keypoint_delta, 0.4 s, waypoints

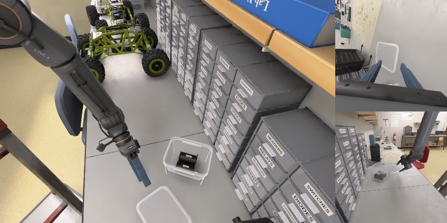R -93 722 335, 43 71 -56, -41 71 57, 70. Camera 797, 0 71 70, 100 0 0

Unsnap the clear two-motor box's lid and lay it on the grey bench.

R496457505499499499500499499
